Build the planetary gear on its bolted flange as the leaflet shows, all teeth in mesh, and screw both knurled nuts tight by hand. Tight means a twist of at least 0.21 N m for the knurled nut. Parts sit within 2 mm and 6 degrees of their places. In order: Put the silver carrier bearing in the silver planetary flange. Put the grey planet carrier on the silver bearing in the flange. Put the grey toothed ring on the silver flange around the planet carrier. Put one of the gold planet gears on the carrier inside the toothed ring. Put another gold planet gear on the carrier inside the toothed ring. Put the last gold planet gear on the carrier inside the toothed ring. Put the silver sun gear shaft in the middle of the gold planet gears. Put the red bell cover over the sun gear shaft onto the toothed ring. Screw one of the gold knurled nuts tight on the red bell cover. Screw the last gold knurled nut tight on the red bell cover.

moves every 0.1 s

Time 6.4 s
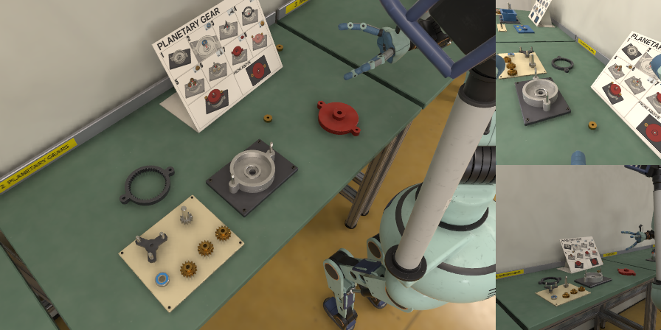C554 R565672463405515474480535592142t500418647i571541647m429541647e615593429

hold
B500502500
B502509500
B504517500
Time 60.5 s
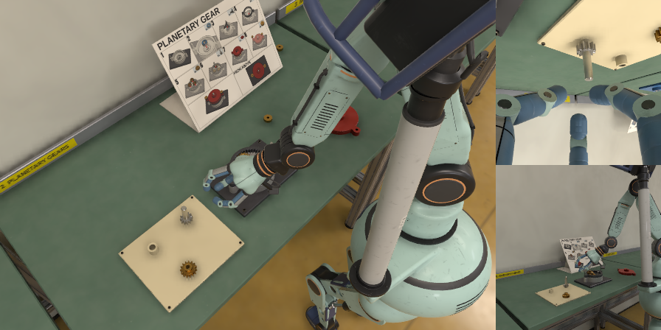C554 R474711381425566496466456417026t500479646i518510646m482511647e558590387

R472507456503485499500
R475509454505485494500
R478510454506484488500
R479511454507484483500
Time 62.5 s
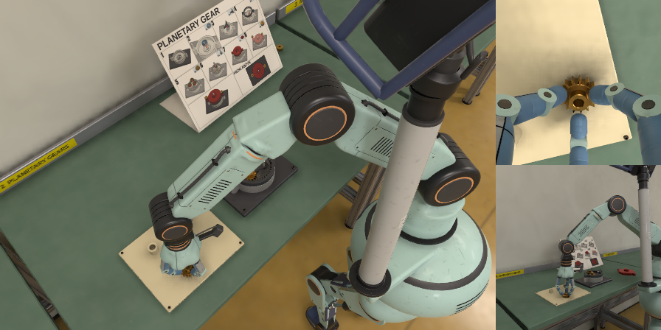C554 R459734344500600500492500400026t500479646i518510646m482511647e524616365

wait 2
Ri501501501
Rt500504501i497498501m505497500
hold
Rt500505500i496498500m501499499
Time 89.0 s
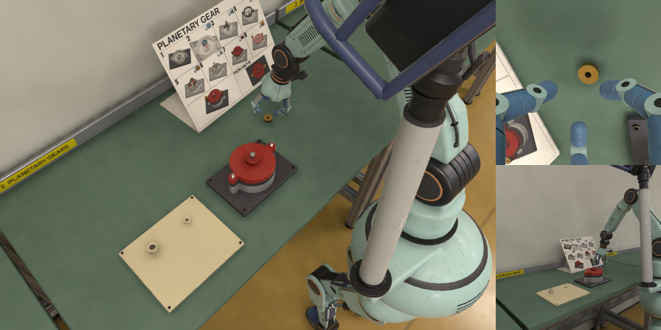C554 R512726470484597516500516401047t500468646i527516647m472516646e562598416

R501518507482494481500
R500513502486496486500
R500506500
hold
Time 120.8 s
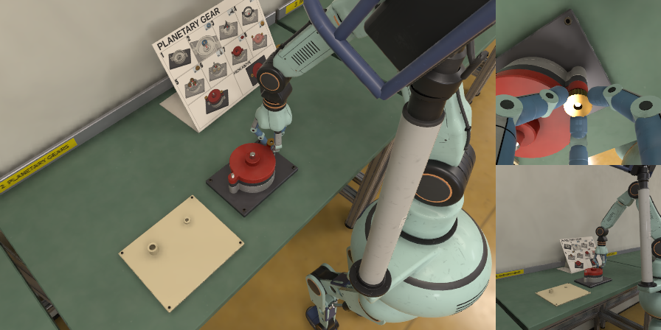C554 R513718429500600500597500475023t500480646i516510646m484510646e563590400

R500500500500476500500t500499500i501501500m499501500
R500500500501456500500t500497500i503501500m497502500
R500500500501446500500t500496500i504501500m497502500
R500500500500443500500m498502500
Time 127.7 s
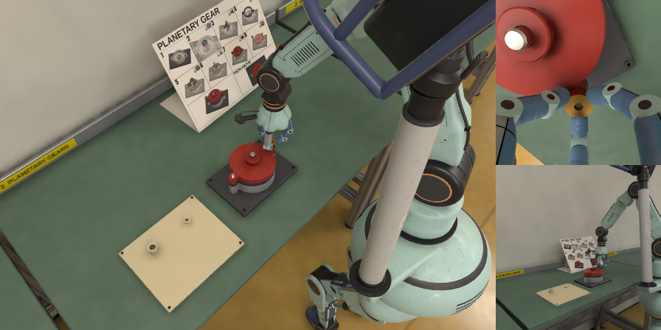C554 R513718429500600500532500595020t500482645i517508645m485510646e563591400

R500497500500507500500
R500497500500508500500
R500498500500508500500
R500498500500507500500
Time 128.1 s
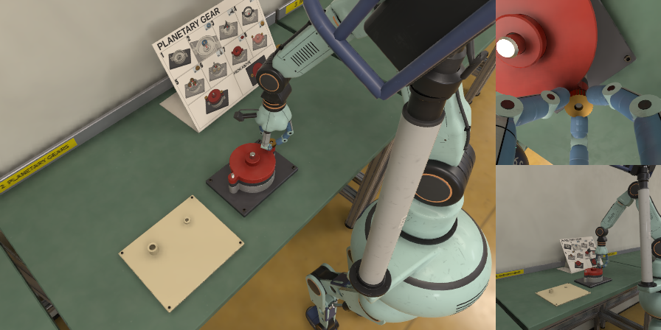C554 R513718429500600500542500591020t500482645i517508645m485510646e563591401

R500497500500507500500
R500497500500507500500i460484466m536475466
R500498500500507500500
R500498500500508500500
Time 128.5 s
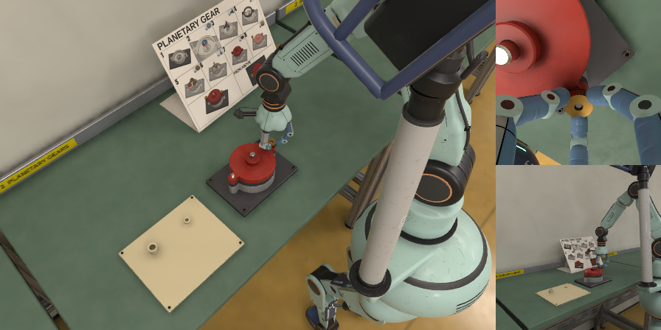C554 R513718429501600500551500586020t500482645i517508645m485510646e563591401

R501497500500507500500
R501497500500505500500
hold
hold
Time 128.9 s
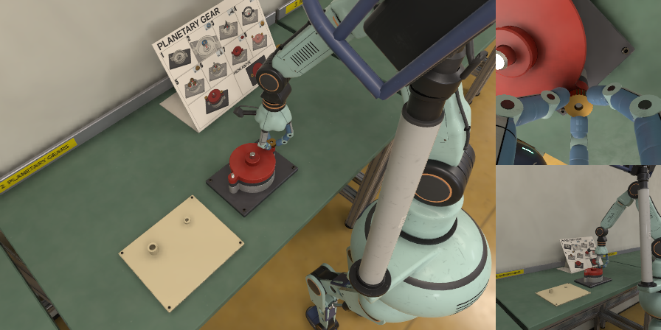C554 R513718429501600500555500583020t500482645i517508645m485510646e563591401

R500498500500503501500
R500498500500506501500
R500497500500507500500i459484466
R500497500500507500500
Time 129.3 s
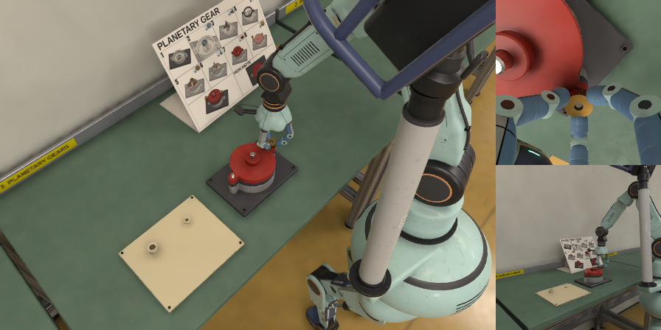C554 R513718429500600500561500579020t500482645i517508645m485510646e563591401

R500498500500507500500
R501497500500507500500
R501497500500507500500
R500498500500507500500i458485465m536474466
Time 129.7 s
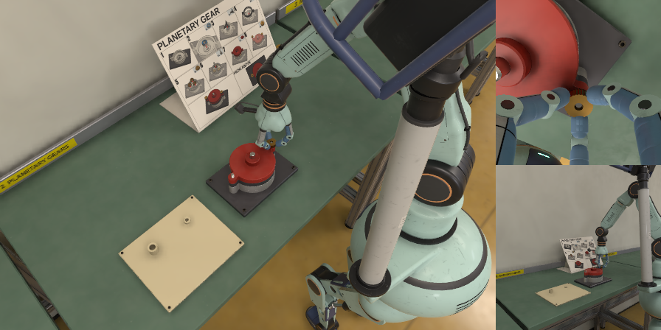C554 R513718429500600500568500573020t500482645i517508645m485510646e563591400

R500497500500507500500
R501497500500507500500
R501498500500508500500
R501498500500507500500
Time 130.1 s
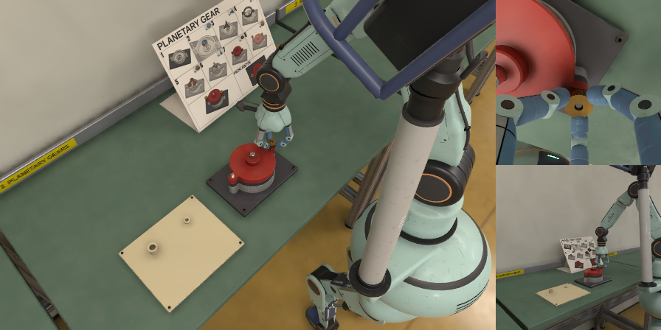C554 R513718429500600500575500566020t500482645i517508645m485510646e563591401

R501497500500505500500
hold
Ri458486465m535473466
hold
Rt500524486i465486474m528477476
Rt500508496i487496494m511491494
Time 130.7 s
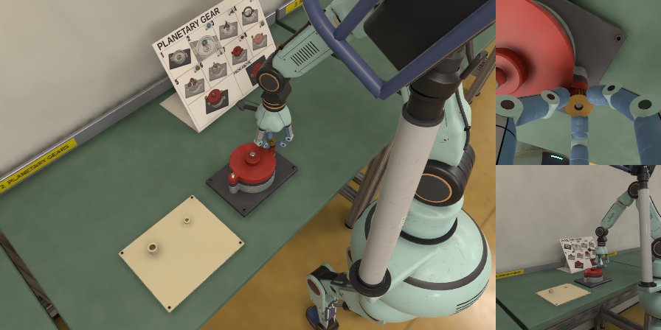C554 R513718429500600500576500565021t500482645i517508645m485510646e563591400

R500496500t500499500i501501500m499501500
R500496500t500497500i502502500m497502500
R500495500t500496500i503503500m496502500
R500490500t500493500i505505500m493503500
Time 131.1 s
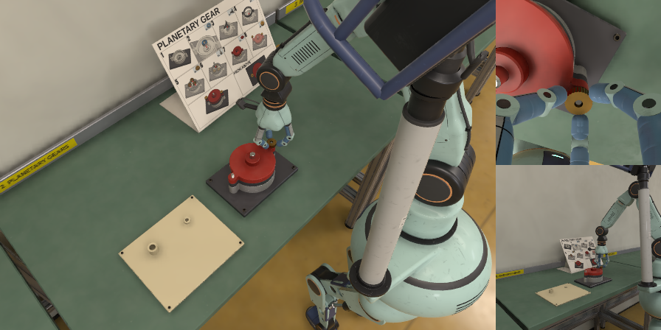C554 R513717429500600500577500564028t500478646i520509646m482512646e564590400

R500483500501500502500m494502500
R501475503506499510500
R502468507511498518500t500499500
R502468518515499521500t500500501
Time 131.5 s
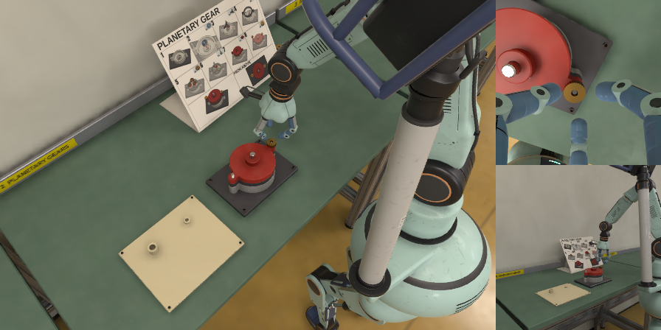C554 R512707431486599508575506565039t500472646i524513646m477514646e576585393

R501473531516501520500t500500501
R500481540516502517500
R502489543516503514500
R504494542516503512500
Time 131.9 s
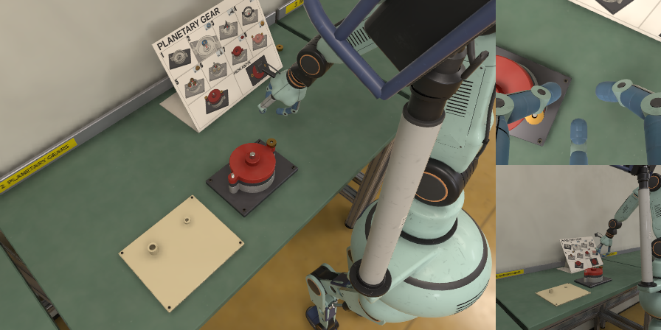C554 R512697447461587530575510565040t500472647i525513646m476514646e585582389

R506497539515503510500
R506500532513502508500
R506500525512501506500
R505501514
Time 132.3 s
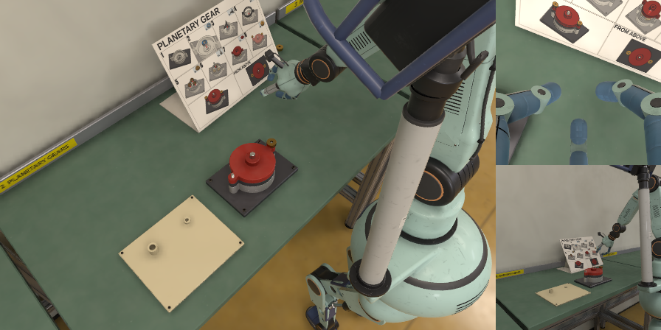C554 R513696461452574547575508565040t500472647i525513646m476514646e583583392

hold
R500500501501500500500
hold
hold
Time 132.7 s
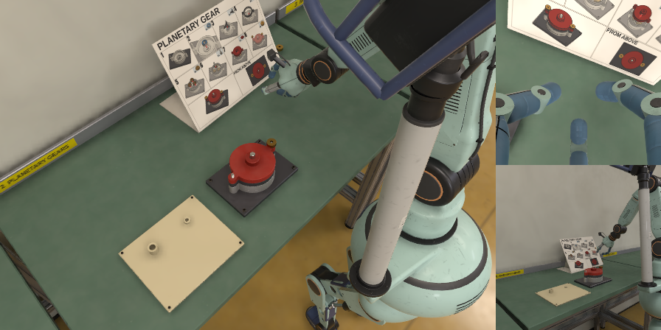C554 R514696462451572549575507565039t500472647i525513646m476514646e582583392

hold
hold
R500501500
R499502500
hold
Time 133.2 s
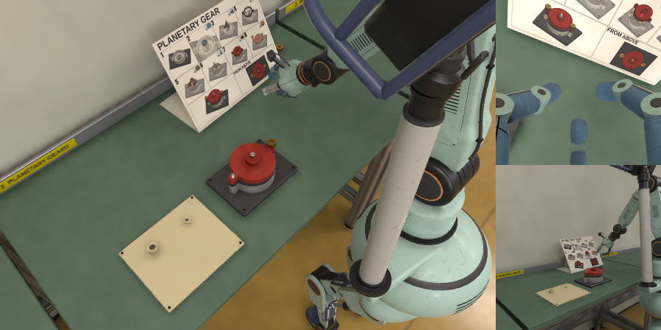C554 R514697462451573549575506565039t500472647i525513646m476514646e582583393

R500500500
hold
hold
B501497500
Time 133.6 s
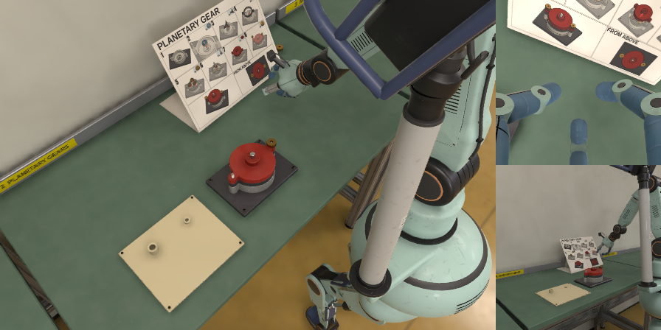C554 R514697462451573549575506565039t500472647i525513646m476514646e582583393

B503491500
B506483500
B509476500
B511473500
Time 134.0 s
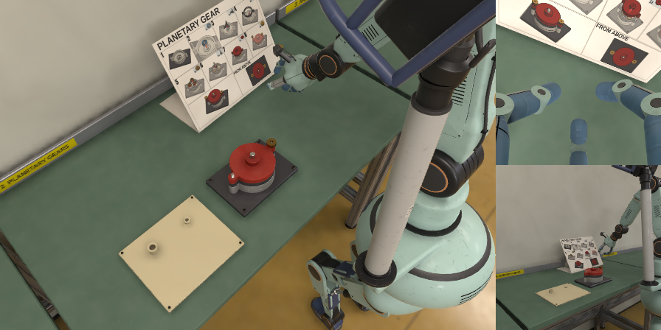C554 R519697469451572549575506565039t500472647i525513646m476514646e586583398

B510475500
B507481500
B504490500
hold
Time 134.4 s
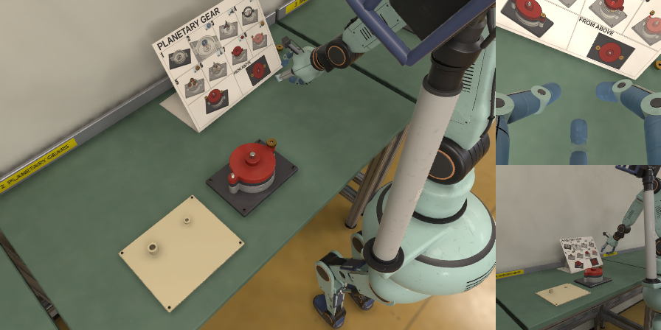C554 R524697475451573549575507565039t500472647i525513646m476514646e592583406

B500500500
B500499500
B501497500
B501496500
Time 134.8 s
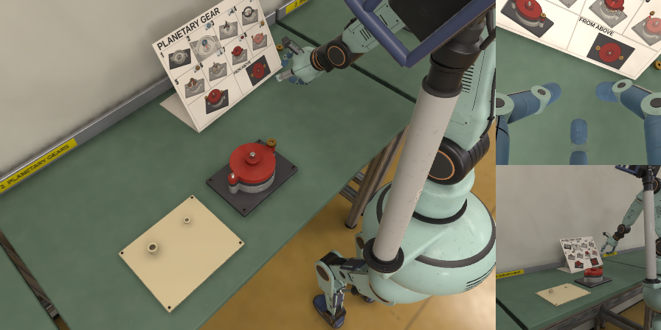C554 R524697476451572549575506565039t500472647i525513646m476514646e592583406

B502495500
B502495500
B502494500
R500500500 B502493500
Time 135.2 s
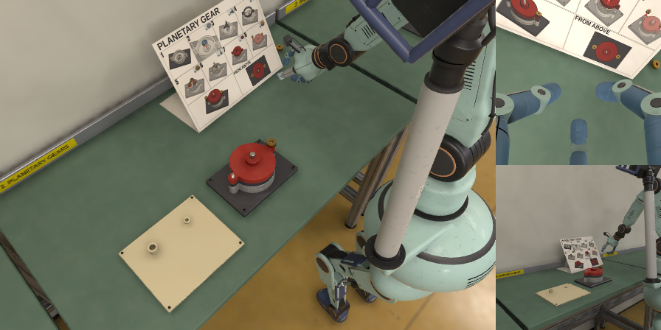C554 R525697478451573549575506565039t500472647i525513646m476514646e593583408

B503493500
B503492501
B504492501
B504491500
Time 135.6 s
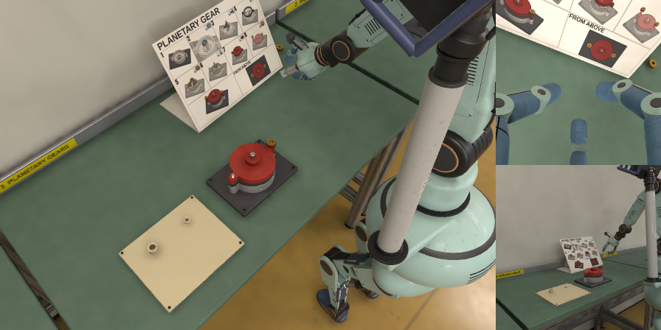C554 R527697480451572549575506566039t500472647i525513646m476514646e595583411

B503491500
B503490500
B504490500
B504490500
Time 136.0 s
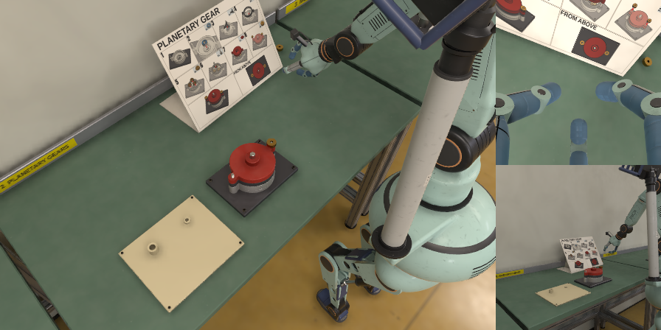C554 R530697484451572549575506566039t500472647i525513646m476514646e598583414

B504490500
B504490500
B504490500
B504490500
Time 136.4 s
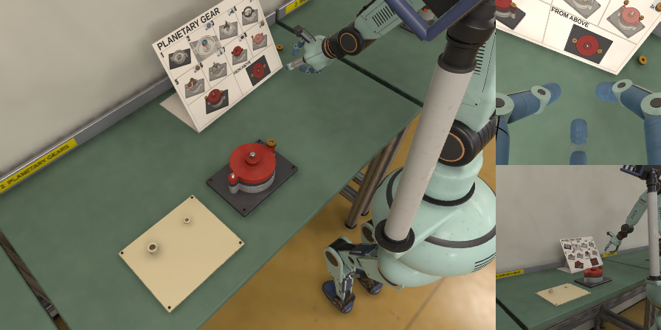C554 R532697488451573549575506566039t500472647i525513646m476514646e601583418

B503490500
B503491500
B503491500
B504491500
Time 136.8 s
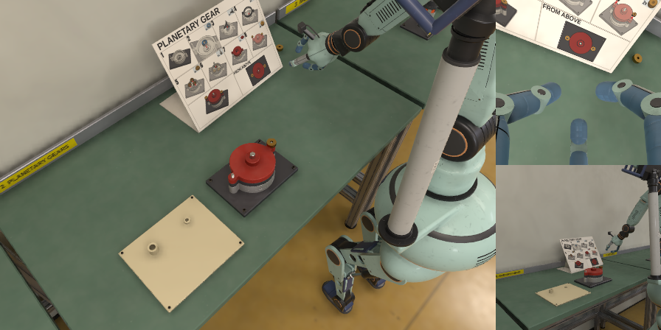C554 R535697491451572549575506566039t500472647i525513646m476514646e603583422

B504492500
B503492500
B502493500
B502494500
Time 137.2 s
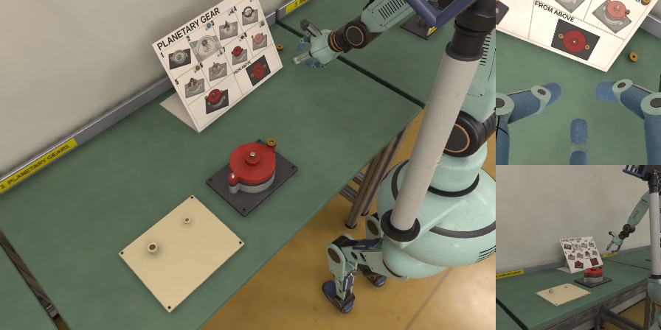C554 R537697494451572549575506566039t500472647i525513646m476514646e605583425

B502495500
B502495500
B502496500
B501497500
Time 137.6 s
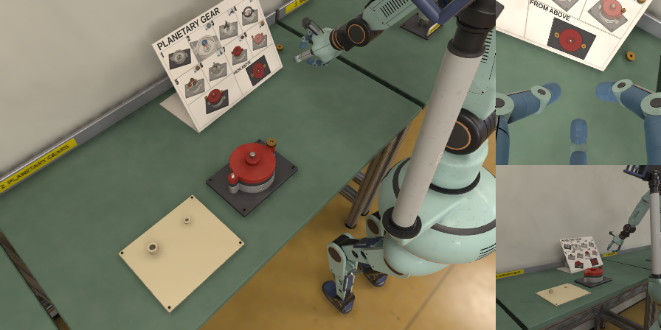C554 R538697496451573549575507566039t500472647i525513646m476514646e607583427

B501498500
hold
B500499500
hold
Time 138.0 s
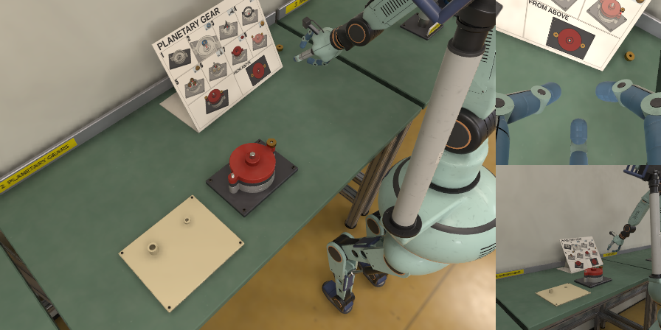C554 R538697496451573549575506566039t500472647i525513646m476514646e607583427

hold
hold
hold
hold
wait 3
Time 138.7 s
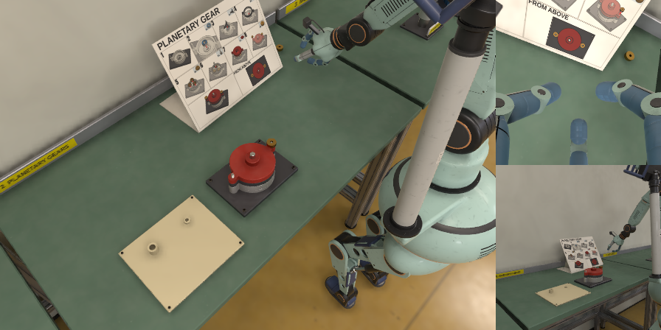C554 R539697496451573549575506566039t500472647i525513646m476514646e607583427

hold
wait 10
R498499510505490491500
R496498520510480481500
R493496531512475476500
